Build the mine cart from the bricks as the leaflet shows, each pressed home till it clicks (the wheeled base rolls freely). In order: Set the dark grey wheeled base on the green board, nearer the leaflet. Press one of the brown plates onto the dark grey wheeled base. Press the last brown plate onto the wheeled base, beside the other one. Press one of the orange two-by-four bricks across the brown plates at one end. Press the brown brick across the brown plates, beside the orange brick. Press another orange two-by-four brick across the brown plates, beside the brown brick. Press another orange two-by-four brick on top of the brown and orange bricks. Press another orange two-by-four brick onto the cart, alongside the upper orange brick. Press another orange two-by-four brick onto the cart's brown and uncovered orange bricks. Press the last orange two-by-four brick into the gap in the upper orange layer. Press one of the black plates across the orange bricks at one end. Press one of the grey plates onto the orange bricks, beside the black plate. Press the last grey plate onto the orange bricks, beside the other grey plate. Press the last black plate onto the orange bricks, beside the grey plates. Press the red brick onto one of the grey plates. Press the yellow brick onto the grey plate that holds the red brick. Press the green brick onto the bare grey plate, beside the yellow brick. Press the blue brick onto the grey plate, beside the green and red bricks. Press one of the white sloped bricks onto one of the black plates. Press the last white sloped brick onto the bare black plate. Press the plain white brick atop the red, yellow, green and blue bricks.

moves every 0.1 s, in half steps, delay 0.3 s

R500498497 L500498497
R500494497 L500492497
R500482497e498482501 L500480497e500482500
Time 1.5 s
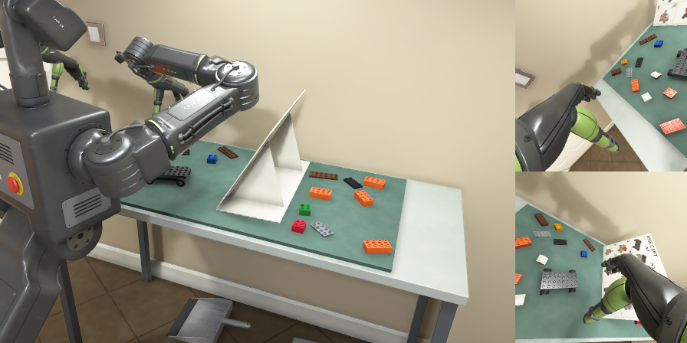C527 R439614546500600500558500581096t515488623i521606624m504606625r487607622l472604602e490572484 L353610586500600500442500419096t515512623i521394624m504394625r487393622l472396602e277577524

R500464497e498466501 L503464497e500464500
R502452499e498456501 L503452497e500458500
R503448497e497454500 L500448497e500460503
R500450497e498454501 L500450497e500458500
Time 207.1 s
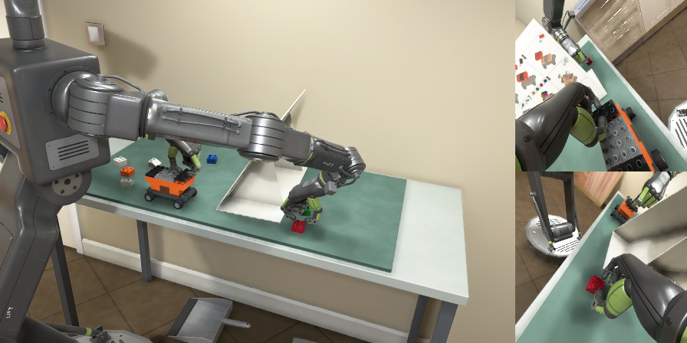C527 R533669499500600500407500537011t518528607i518566608m507544574r490540566l478539559e502592455 L451653528500600499409501541008t517469606i518437607m507455563r490456556l478458550e366617580

L497504500
hold
hold
hold
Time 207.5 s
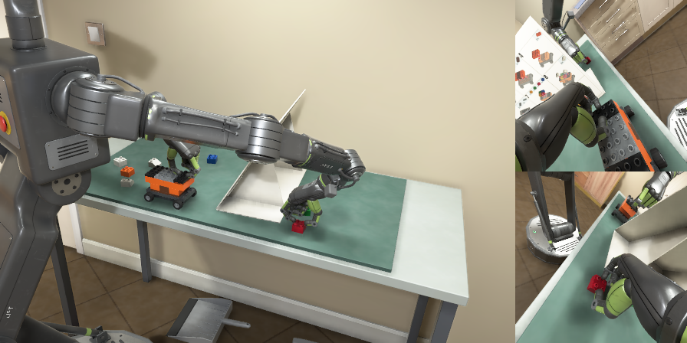C527 R533670499500600500407500537011t517528607i518565607m507544574r490540566l478539559e502592455 L450654528500600499409501541008t518469606i518437607m507455563r490456556l478458550e366618580

Rt500505500i500496501 L497502500t500496498i501504498
L497500500t500500501i500501500
Rt500501500i500499500 L497494500t500502500i500498500
R499502499t500503498i500497498m500500499r500500498l501500499 L497488500
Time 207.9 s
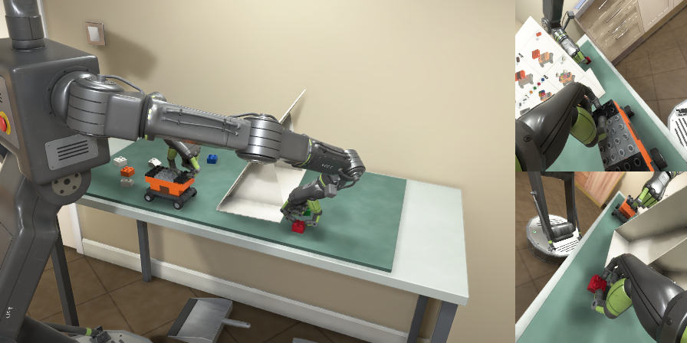C527 R533670499500600500407499537011t517529606i518565607m507544574r490540566l478539559e502592455 L450654528500600499409501541008t518469606i518437607m507455563r490456556l478458550e366618580

Rt500506497i501495497m500500497r500500497l501500497
Rt500506497i501493497 Lt500501500m500501505r500502504l500502504
Rt500507497m500500497r500500497 Lt500501500i500499500m500501506r500501503l500501503
Ri501493498m500500497r500500497l500500498 Lm500500506r500502507l501502506
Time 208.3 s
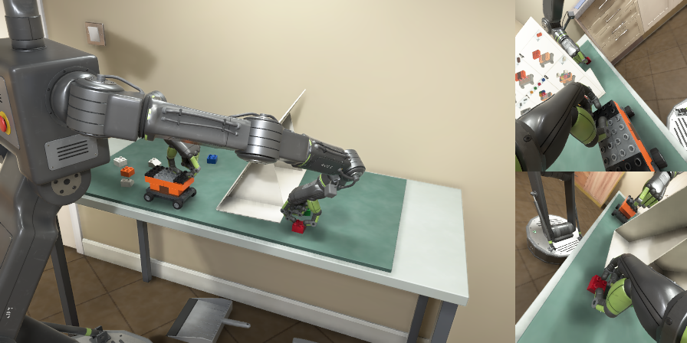C527 R533670499499600500407499537008t518531606i518564607m507544574r490540566l478539559e502592455 L450653528500600499409500541010t518470606i518436607m507455563r490456556l478458550e366617580

Rm500500497l501500498 L497496500t500495500i500504500m499500508r500502508l501501507
Rm500500497r500500497l501501498 L500496500t500495500
Rt501507497m500500497l500501498 L501496501l500500503
Rm500500497r500501497l500500498 L499500501i501505500m500500501
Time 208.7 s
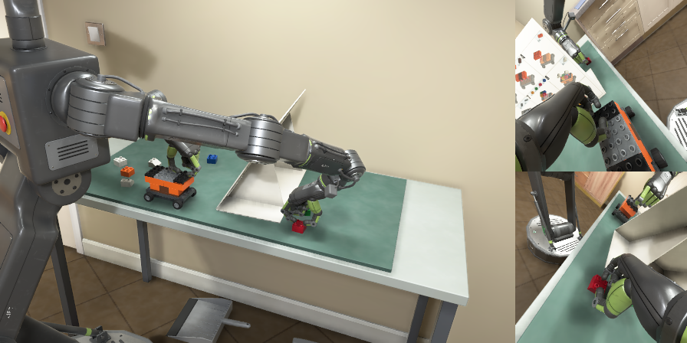C527 R533670499500600500407500537007t518532606i518564607m507544570r490540562l479540556e502592455 L450652528500600499409500541011t518471606i518435607m507456568r490458559l478460554e366617580

Rm500500497l500500498 L497504500t500499500
L497512500t500499500i501505500
Rm500501498r500501498l500501498 L496518502501500501500t500498500i500505500
L492526500t500498501
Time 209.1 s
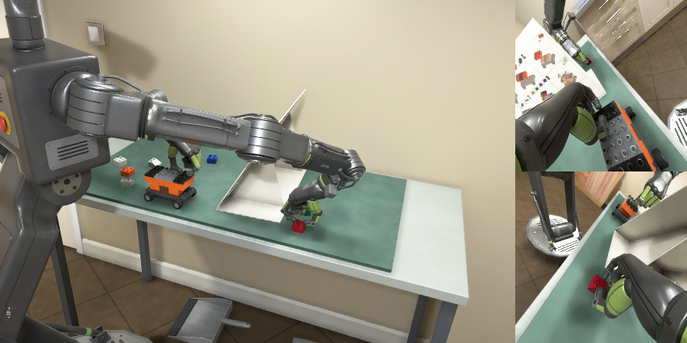C527 R533670499499600500407499537007t518532606i518564607m507544565r490540559l479540553e502592455 L451652528500600499409500541003t518466606i518440608m506456574r490460566l478461560e366617580

L492534500502500504500t500498501i500504501
Rr499501499l500501500 L492536500500500506500t500498502
L489540500i500503502
Lt500499503
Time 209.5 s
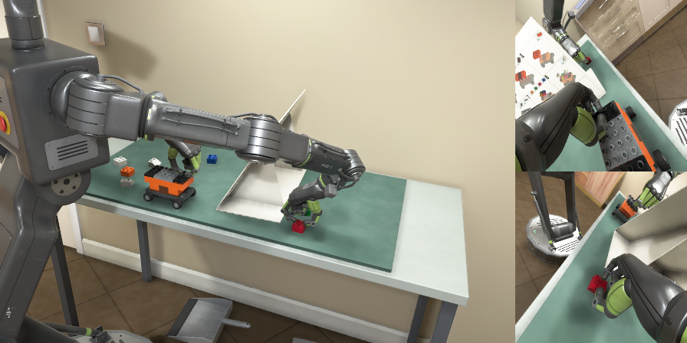C527 R533670499500600500407500537007t518532606i518563607m507545563r490541557l478541551e502592456 L451654528501600500409501541000t518464605i519445606m506456574r490460566l478461560e366618580

L487536502t500504503
L492522500t500502503i499499502r500500499
L493510499499500501500t501498501i500501500m500500497r500500497l501500497
L496502499499500499500t501495500i501503499
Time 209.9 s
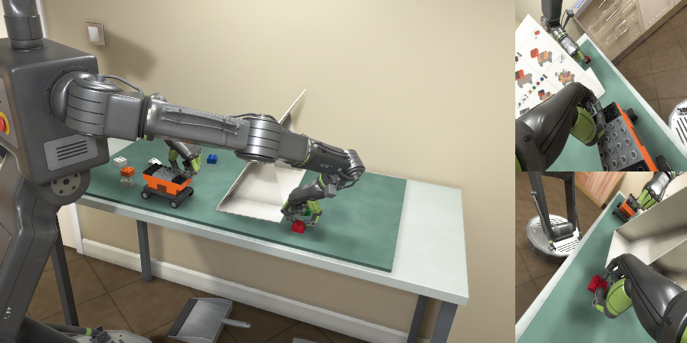C527 R533670499500600500407500537007t518531606i518563607m507545563r490542556l478542551e502592456 L451654528500600500409500541000t517461603i520448605m506456574r490460566l478461560e366618579

L497498497m500500497r500500497
L497498497m500500497r500500497l501500497
Lt501495499i500504499m500500497r500500497
Lm500500497r500500497
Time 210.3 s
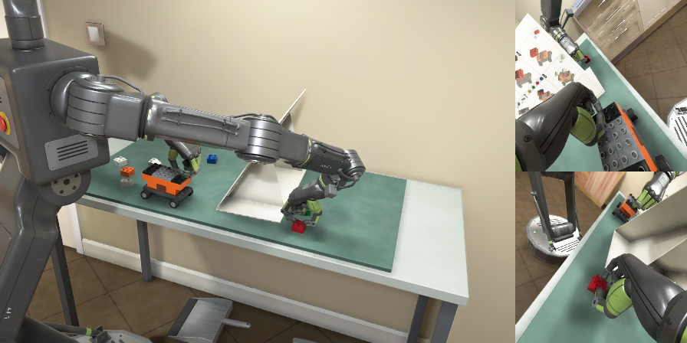C527 R533670499499600500407499537007t518532606i518563607m507545563r490542556l478542551e502592455 L451654528500600500409500541000t518460604i520449605m506456571r490460564l479461557e366618579

Li500505498m500500497r500500497l500500498
Lt501495498m500500497l500500498
R497498500 L497500500i501505498
R496488499 L497488503t501499499i500500499m500500501r500500501l500500501
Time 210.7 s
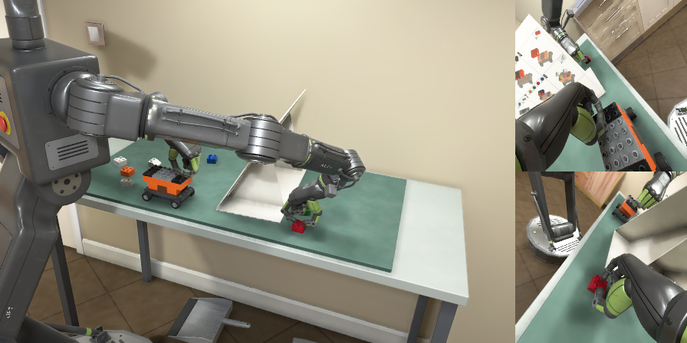C527 R533670499500600500407500537007t518532606i518563607m507545563r490542556l478542551e502592455 L451654528500600500409500541000t518460605i520449606m506456568r491460560l479461555e366618579

R491474497 L495478511501496499500t500506501i499492501m500499504r500500502l501501502
R476458494 L491478536501492499500t500511502i498486501m500500505r500500505l500500505
R453450486 L485486563500486500500i498487502m500500503l500500504
R430452480 L481496581499482499500t500507502m500500502
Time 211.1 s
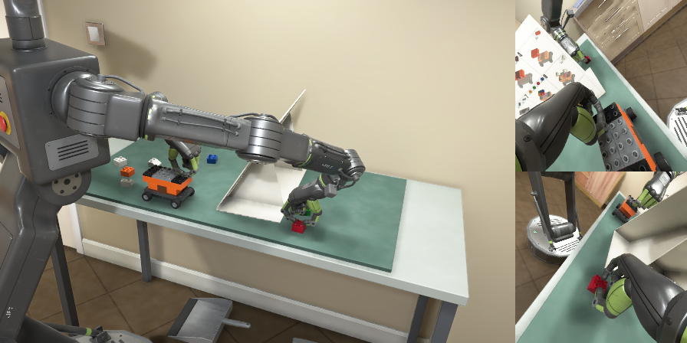C527 R533669499500600500407500537007t518532606i518563607m507545563r490542556l478542551e503590452 L451652529500600500409500541000t518460605i520449606m506456566r491460559l479461554e366617580

R415460477500502500500 L480504591499480499500t500503500m500500502r499500502l500500502
R405464473 L480510600500480500500m500500504l500500502
R399466470e488472422 L478512604500478500500r500500502
R397466471e486474431 L480514605500476500500r500499501
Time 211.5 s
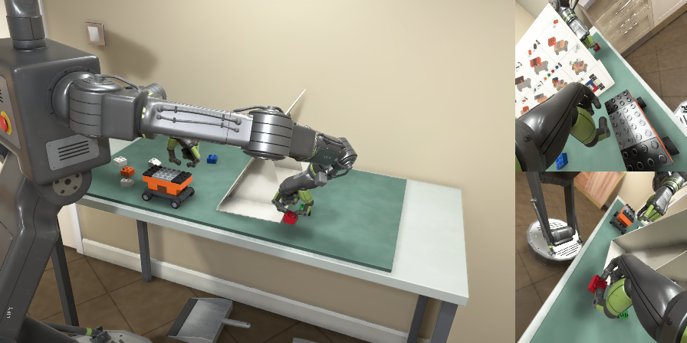C527 R522659495500600500407501538007t518532606i518563607m507545563r490542556l478542551e505580433 L448651543500600500405500530010t518471607i517435608m506456571r491460564l479461558e355614584

R397466471 L478512607501476501500m500500501r500499501e461480512
R397466471500502503500 L477512605501478501500
R398466474 L478510607501478499500
R397470493 L478514607501478499500
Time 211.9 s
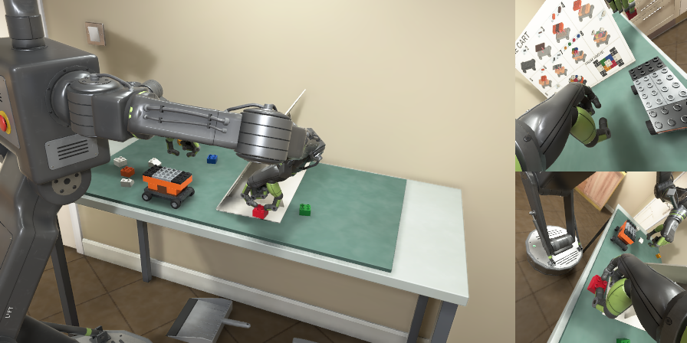C527 R501652489501600500408501538007t518532606i518563607m507545563r490542556l478542551e501574416 L444654566500600499401500513011t518472606i517434608m506456574r490460566l479461560e345610587

R399474517 L478512607500476500500
R412484546 L479512607500476500500
R424492571501500501500e530496576 L480512605501478499500
R431496584e529492600 L480512605501478499500
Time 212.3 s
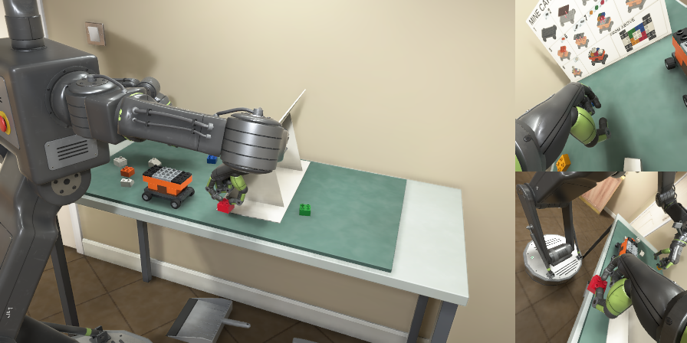C527 R478646486500600500408500539007t518532606i518563607m507545563r490542556l478542551e498574410 L440657590500600499400500496011t518472606i517434608m506456574r490460566l479461560e339608588

R434496586e525492604 L480512605500476500500
R436498585e517496610 L478512598501478501500
R436498585e508500613 L479510588503480500500
R436498585t500508497i501492497r500501500e498500615 L485508571501484499500
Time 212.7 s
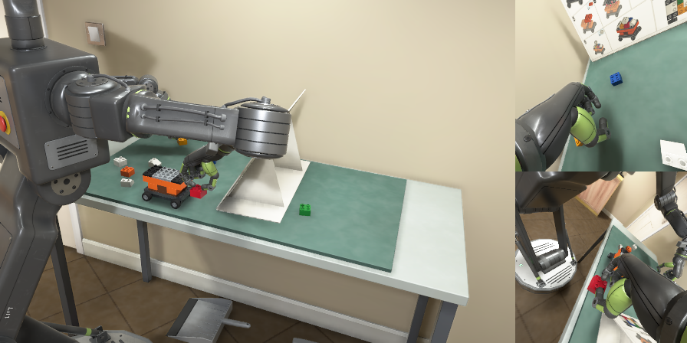C527 R462645501500600499408500539007t518532606i518563607m507545563r490542556l478542551e504572429 L436660614501600499402500478011t518472606i517434608m506456574r490460566l479461560e339606589

R437498586e491496611 L489510558500488500500
R441498579 L492512537501492501500
R445498572 L496508518503494500500
R455500559 L497504506
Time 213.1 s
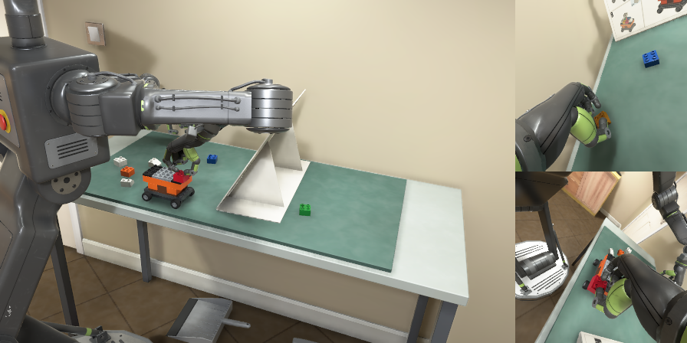C527 R448645521500600499408500539007t518532606i518563608m507545563r490542556l478542551e504571455 L432662632501600499406500465011t518472606i517434608m506456574r490460566l479461560e344606589

R464502546
R478506529e485506539
R489508514e491504524
R496504504
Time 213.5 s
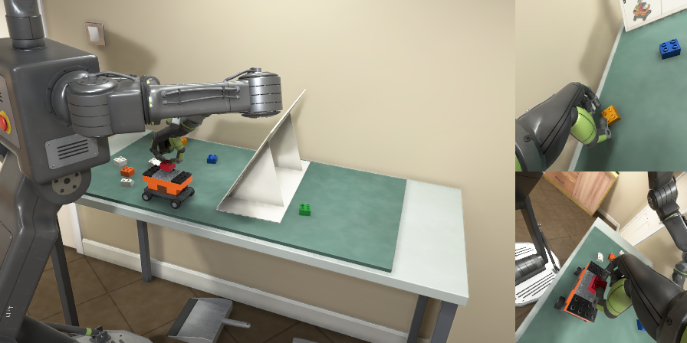C527 R437645535500600499408500539007t517532607i518563608m507545563r490543556l478542551e501572469 L431665637501600500408500462011t518472606i517434608m506456574r490460566l479461560e345606589

hold
hold
hold
hold
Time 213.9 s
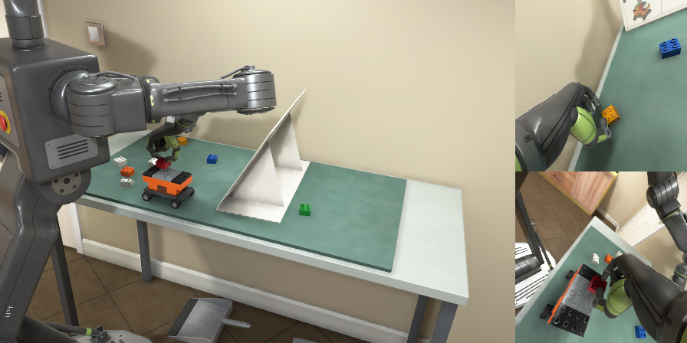C527 R434646540500600500408500539007t517532607i518563608m507545563r490543556l478542551e498573475 L431665637501600500408500462011t518472606i517434608m506456574r490460566l479461560e345606589

R501500496 L500496497
R503500494 L501496496
hold
L501496496
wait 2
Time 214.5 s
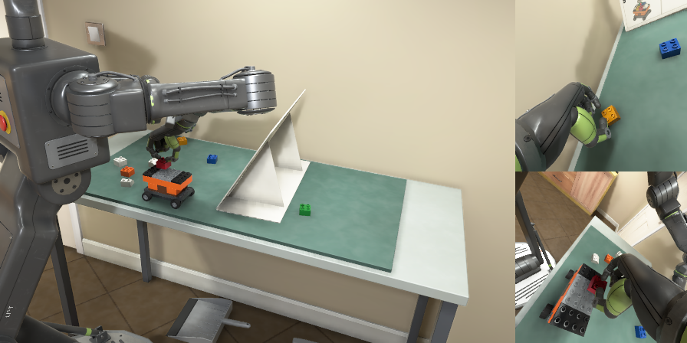C527 R434646539500600500408500539007t517532607i518563608m507545563r490543556l478542551e498573474 L431665637501600500408500462011t518472606i517434608m506456574r490460566l479461560e345606589

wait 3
R503500497500496500500 L500504494500496500500
R504502498500492500500 L500512492500494500500
R504502498500492500500 L498518490500494500500
R503504497500494500500 L498518493
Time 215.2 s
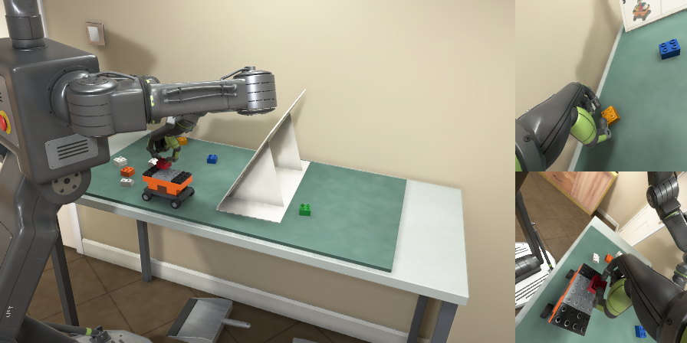C527 R434647539500600500408500539007t517532607i518563608m507545563r490543556l478542551e499573474 L432665637501600500408500461011t518472606i517434608m506456574r490460566l479461560e345606589

R501504496 L500514494
R501504496 L500510497
R501506496
R500506497
